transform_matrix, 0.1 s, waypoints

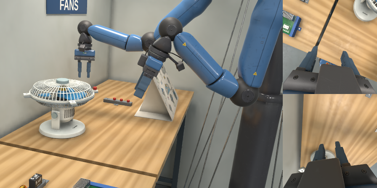R 597 -407 1034, 1 12 -99, -100 1 -1, 30. L 448 121 1108, 36 -9 -93, -24 -97 0, 66. Base. Camera 691 1083 1376, -24 -93 -27, -97 23 8
right matrix: -0.010 -1.000 0.009 0.597 -0.993 0.011 0.119 -0.407 -0.119 -0.008 -0.993 1.034; gripper: 0.030
left matrix: 0.902 -0.244 0.357 0.448 -0.227 -0.970 -0.089 0.121 0.368 0.000 -0.930 1.108; gripper: 0.066
base: 0.000 0.000 0.000

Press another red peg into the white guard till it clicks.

right matrix: -0.547 -0.834 -0.079 0.566 -0.836 0.536 0.119 -0.452 -0.056 0.131 -0.990 1.012
left matrix: 0.902 -0.249 0.353 0.447 -0.232 -0.969 -0.090 0.122 0.364 0.000 -0.931 1.107
